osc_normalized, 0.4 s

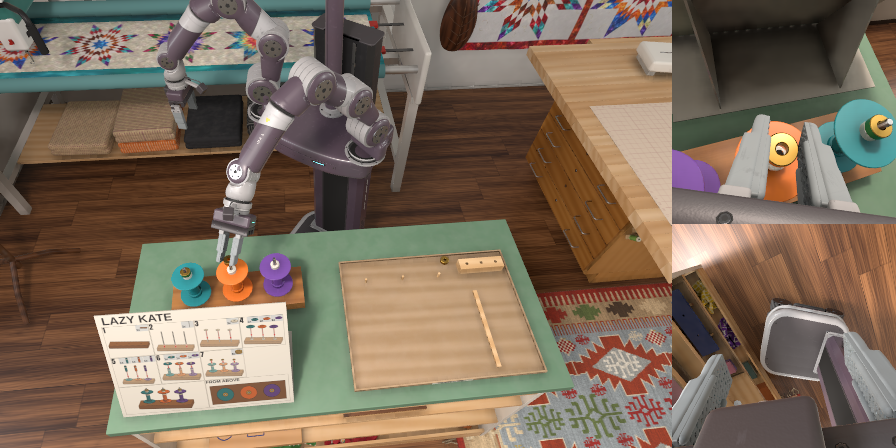R 205 -419 1030, 0 0 -100, -93 -38 0, 94. L 608 76 1071, 68 16 -71, 23 -97 1, 25. Base. Camera 993 588 2021, -53 -28 -80, -50 87 2

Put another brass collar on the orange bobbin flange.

[0.000, 0.000, 0.000, 0.000, 0.000, 0.000, -1.00, -0.008, 0.001, -0.033, 0.000, 0.000, 0.000, 0.99, 0.000, 0.000, 0.000]
